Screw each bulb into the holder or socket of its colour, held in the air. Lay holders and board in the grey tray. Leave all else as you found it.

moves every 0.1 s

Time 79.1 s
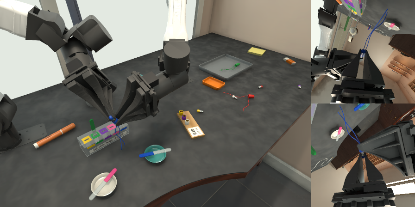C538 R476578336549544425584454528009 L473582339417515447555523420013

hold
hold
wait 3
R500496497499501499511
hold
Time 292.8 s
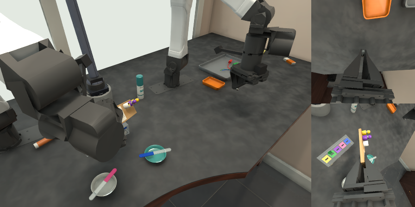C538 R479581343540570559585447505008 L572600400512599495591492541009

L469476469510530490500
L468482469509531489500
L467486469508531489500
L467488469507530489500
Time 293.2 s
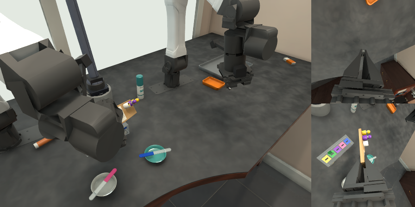C538 R479581343540570559585447505008 L560593388524597499597476503009

L465488469507531488500
L464488469506531487500
L463487469504531486500
R500498500 L461487470503531486500
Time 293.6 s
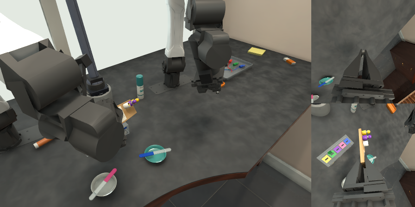C538 R479581343540570559585447505008 L547589376538592493585462464009

R495496496 L458486470502531486500
R488492491499499499500 L456486469501531485500
R476486481498498499500 L452485469499532485500
R467481473496497498500 L449485469498534484500
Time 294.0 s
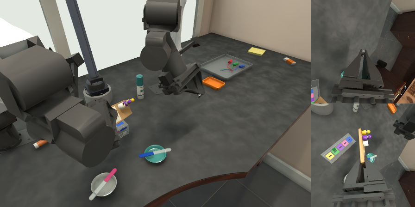C538 R475579339539571559585447507008 L530584364548584476557449435009

R467479469493495498500 L445485470496534484500
R478482472490494497500 L442486472495533485500
R505495489490494497500 L439490474494531487500
R532510509492495498500 L440494477494528489500
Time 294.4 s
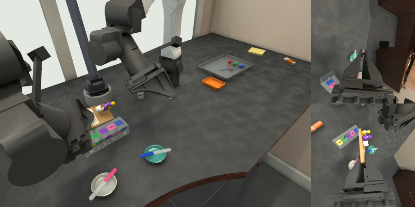C538 R467573330538576553582446519008 L509579354548573451515438423009

R547518522494496498500 L452500482495519492500
R548519525495498499500 L468505488
R537515521497498499500 L484505494
R526511516498499500500
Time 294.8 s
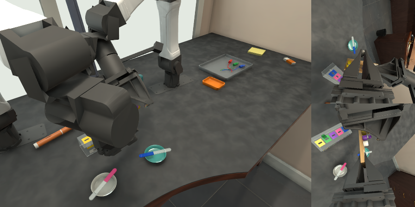C538 R484580337537579549580446526008 L495580349543568440498435424009

R514505509
hold
hold
hold
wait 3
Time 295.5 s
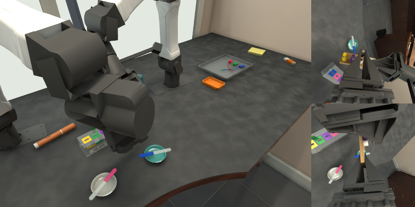C538 R487581339537580548580447527008 L494580349543568440498435424009

L496501499500500500500
L493502498
L493503497
L494503498
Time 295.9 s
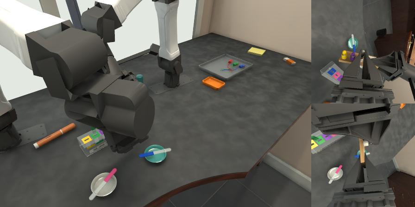C538 R487581339537580548580447527008 L492581348543568440498435424009

L494503498
L494503498499500499500
L496501498494503498500
L498500499488506497500
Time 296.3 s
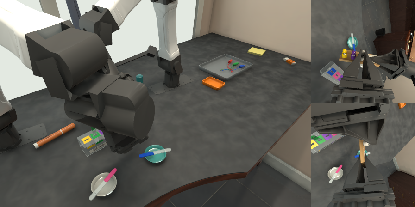C538 R487582339537580548580447528008 L491581347543564437494432427009

L499499499483509496500
L500499499481510496500
L501498499481510496500
L502497500482509496500
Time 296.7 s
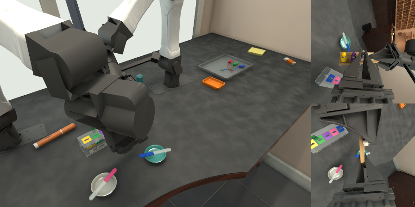C538 R487582339537580548580447528008 L491581347537545419481418446009

L505497502488506497500
L507496502494503498500
L506496502
hold
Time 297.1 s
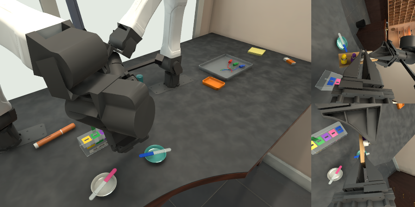C538 R488581340537579548580446526008 L492580348534538414476415453009

hold
hold
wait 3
L503498501499498500511
hold
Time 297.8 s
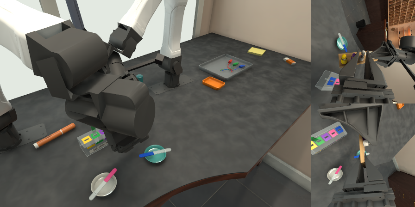C538 R488581340537579548580446526008 L492580348534538414477415453020

hold
hold
L507496502499498500500
L514492505499498501500
L518490506501495510500
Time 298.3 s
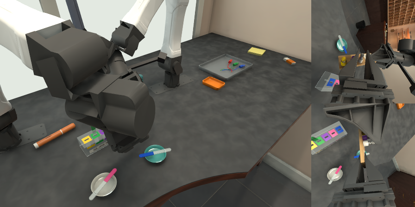C538 R488581340537579548580446526008 L495578349534538414479414453020

L517491505505490525500
L514494505508484538500
L510497505509479543500
L506501505510476543500
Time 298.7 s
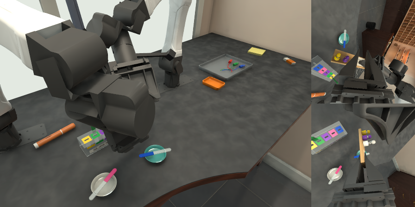C538 R488581340537579548580446526008 L500576349527561425530421447020

L504502504511473542500
L502502504512471540500
L501502504512470539500
L501502504513469537500
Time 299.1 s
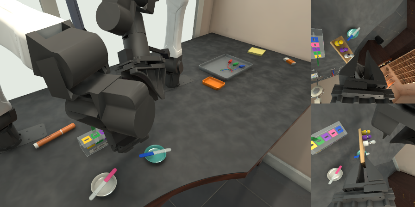C538 R488581340537579548580446526008 L500577350513581443581458459020

L500502503514467536500
L500501502515466534500
L499501503515465533500
L499500502516464532500
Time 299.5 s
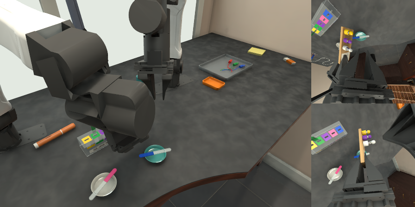C538 R488581340537579548580446526008 L500577351495592462600504497020

L499500502516464531500
L499499501517463531500
L499499501518463530500
L498499500520464529500
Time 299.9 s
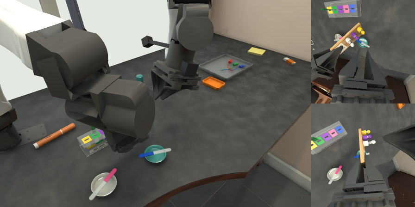C538 R488581340537579548580446526008 L500577351472593476581536547020

L498498500521464529500
L498498499521464528500
L498498499522465528500
L498498499523465528500
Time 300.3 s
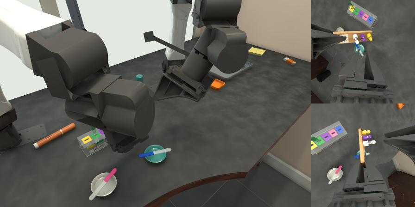C538 R488581340537579548580446526008 L499577351449584482535539585020

L498498499524466529500
L498499499526466529500
L498498498526467529500
L497499498527469530500
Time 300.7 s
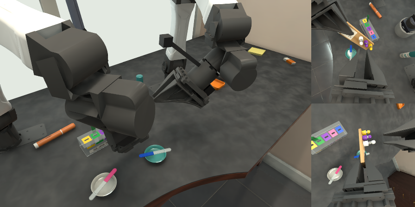C538 R488581340537579548580446526008 L498576350428567480483511598020

L496499497526470531500
L493501496523475527500
L490504496516483519500
L491505496509491510500
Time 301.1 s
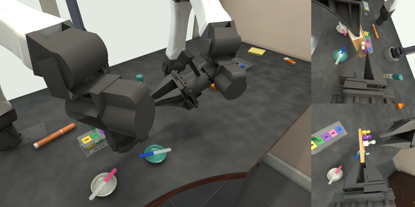C538 R488581340537579548580446526008 L495577349417549473458476588020

hold
L498500500501499502500
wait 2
L499500500
hold
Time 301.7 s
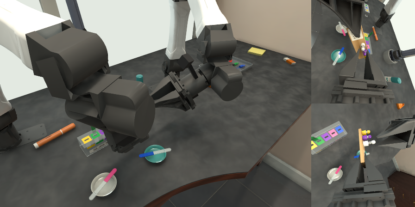C538 R488581340537579548580446526008 L494578349416548473457474586020

hold
hold
L495501498498500500500
L491503496497501499500
L491503497498501500500
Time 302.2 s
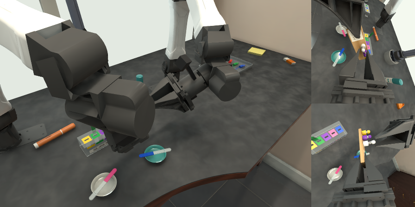C538 R488581340537579548580446526008 L493578348416547472457476587020

L494502498500500500500
hold
L499501500500499500488
hold
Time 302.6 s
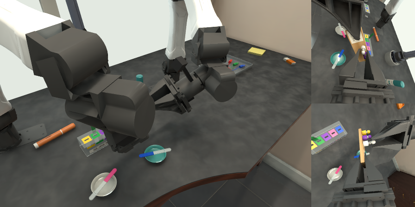C538 R488581340537579548580446526008 L491579347416547472457476587020

L500500500500500500500
R499501500500499500500
L500500500497502499497
L500500500480511493500
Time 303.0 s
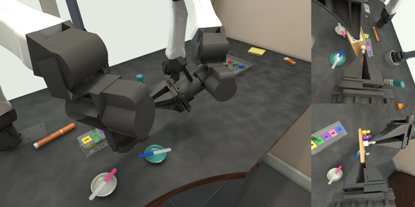C538 R487581340537579548580446527008 L491579347416547472457476587009

L499500500461522487500
L499500500450529483500
L499500500446531482500
L500500500445531482500
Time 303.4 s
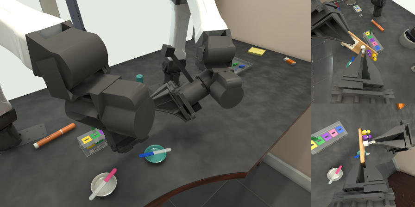C538 R487581340537579548580446527008 L491579348417548473490535593008

L500500500444532482500
L500500500445532482500
L500500499445532482500
L500500499445531482500
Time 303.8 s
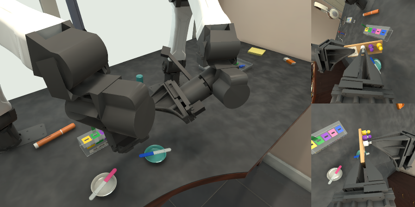C538 R488581339537579548580446527008 L491580348417548473535584541008

L500500499445531483500
L500500499445531482500
L500499499445531482500
L500499499444531482500
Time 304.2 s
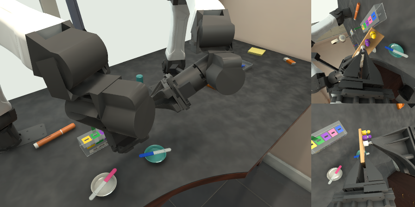C538 R488581339537579548580446527008 L491580348416548473555574461008

L500499499444532482500
L499499499444532482500
L499499499445531482500
L500499499444531482500
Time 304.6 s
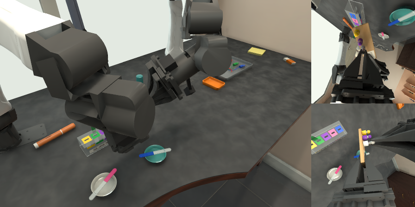C538 R488581340537579548580446527008 L491580347416547473537512408008

L500499499444531482500
L500499499444531482500
L500498499447529483500
L499499500464520488500
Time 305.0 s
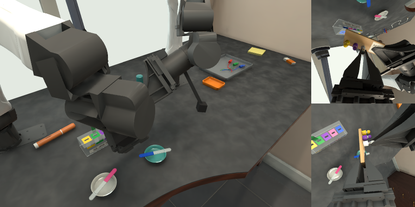C538 R487581340537579548580446527008 L491579347416547472494441419008

hold
hold
L500499500
L500499500500501500512
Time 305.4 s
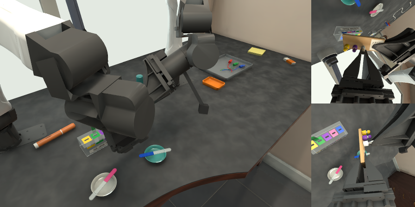C538 R487581340537579548580446527008 L491579347416547472485431429008

hold
hold
hold
L500500500503498501500
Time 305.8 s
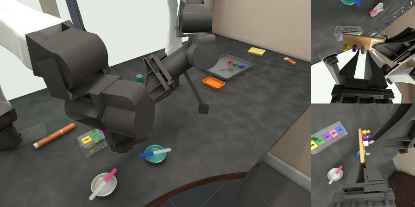C538 R487581340537579549580446527008 L491579347416547473484431429020

L500500500519489507500
L501501500538478513500
L500501500550471517500
L499500501554470518500
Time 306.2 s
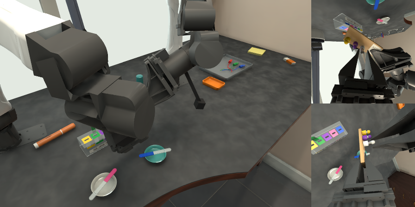C538 R487581340537579549580446527008 L491579347416547472517473405020

L499500501554470518500
L499500501555470518500
L500501501555470518500
L500500501555469518500
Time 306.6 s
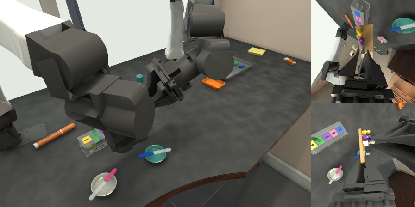C538 R487581340537579549580446527008 L491580347416547473550545426020

L499500501554469518500
L499499501554469518500
L500499501555469518500
L500499500554469518500
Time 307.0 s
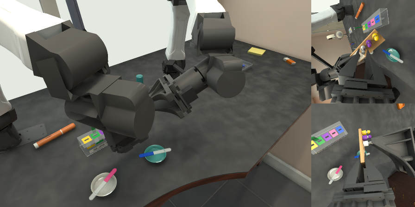C538 R487581340537579549580446527008 L491580348417548472550586497020

L500499500554469519500
L500500500554469519500
L501499500554470519500
L501499499554470518500
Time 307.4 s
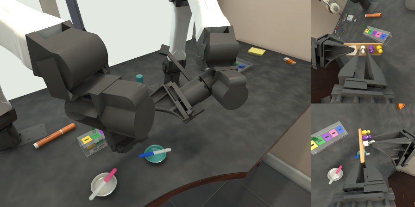C538 R487581340537579549580446527008 L491580348416547473516569570020

L501499499554469518500
L500499499553469518500
L500500499554469518500
L500500500551471517500
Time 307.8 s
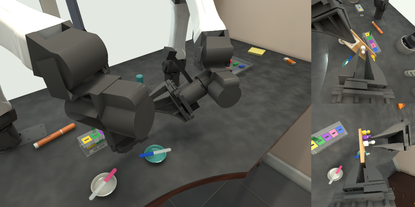C538 R487581340537579549580446527008 L491579347416548473472505596020

L501500500538478513500
L501500500522487508487
L500500500510494504500
hold
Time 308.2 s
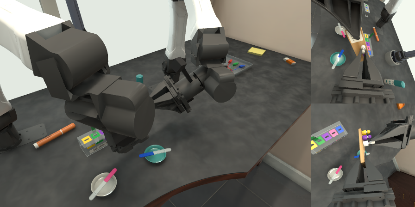C538 R487581340537579548580446527008 L491579348416547472457476587009

hold
L500500500497502499497
L500500500480511493500
L499500500461522487500
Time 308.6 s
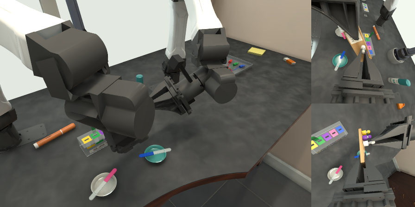C538 R487581340537579548580447527008 L491580347417548472464491593008

L499500500449529483500
L500499500446531482500
L500499500445532482500
L500499500445532482500
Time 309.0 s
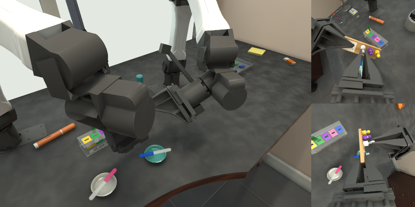C538 R487581340537579548580446527008 L491580348417548473508559580008

L499500500445532483500
L499500500445531483500
L499500500445531482500
L499500500445531482500
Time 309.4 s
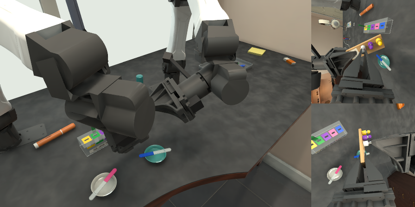C538 R487581340537579548580446527008 L491580347416547472546588512008

L500500500445532482500
L500500500445532482500
L500500500445532481500
L500500500444531481500
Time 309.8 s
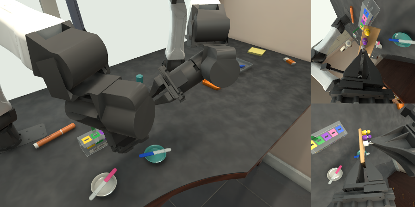C538 R487581340537579548580446527008 L491580347416547473552555434008

L500500500445531482500
L500500499444531482500
L500500499445531481500
L500499499444531481500
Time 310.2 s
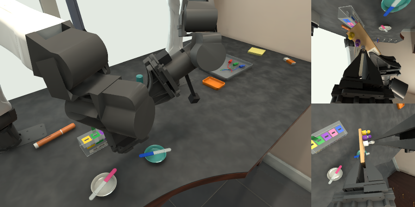C538 R487581339537579548580446527008 L490580347416547473522483404008

L501499499444531481500
L501499499448529482500
L500499500465520488500
hold
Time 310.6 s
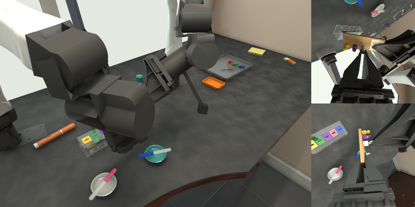C538 R487581340537579548580446527008 L491579347416547473485432428008

L500500500495502499500
hold
hold
L500500500500500500512
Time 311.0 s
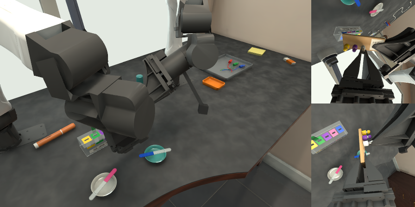C538 R487581339537579548580446527008 L491579347416547472485431429009

hold
hold
hold
L500500500503498501500
L500500500520489507500
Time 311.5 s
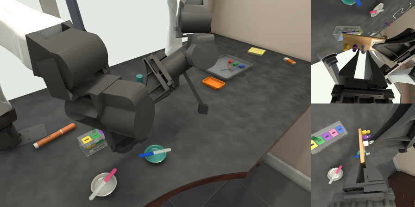C538 R487581339537579548580447527008 L490579347416547472487433427020

L500500500538479513500
L500500500550472517500
L500501501554470517500
L500501501555470518500
